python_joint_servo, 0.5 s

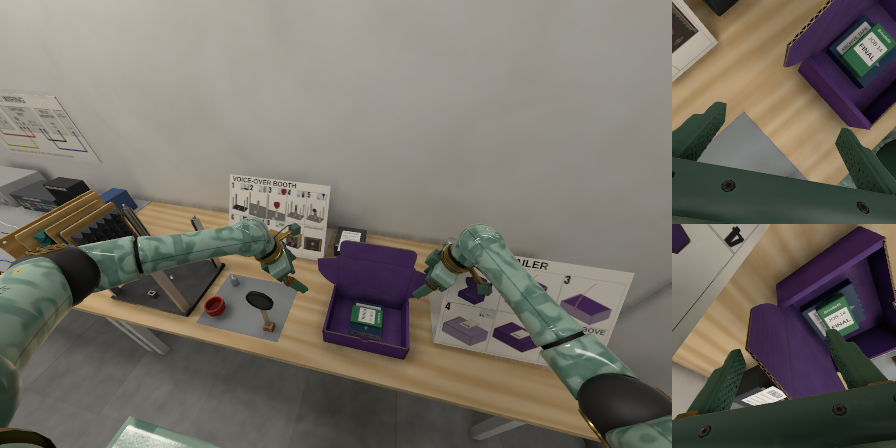R joints 44 20 -39 75 82 -100 -7, 535 -137 187, 13 31 -94, -92 38 0, 81. L joints 59 50 -81 92 87 -57 2, 498 221 177, 28 -34 -90, -81 -58 -3, 110. Torso joints 487. Base. Camera 108 19 733, 74 16 -66, 22 -98 0
right.servo_j([0.760, 0.343, -0.685, 1.311, 1.424, -1.754, -0.115])
right.gripper.move(0.081)
left.servo_j([1.030, 0.871, -1.413, 1.611, 1.521, -0.992, 0.033])
left.gripper.move(0.110)
torso.move(0.487)
base.move(0.000, 0.000, 0.000)

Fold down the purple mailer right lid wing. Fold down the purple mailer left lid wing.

right.servo_j([0.760, 0.343, -0.685, 1.314, 1.425, -1.755, -0.112])
left.servo_j([1.090, 0.576, -1.392, 1.187, 1.839, -1.193, -0.513])
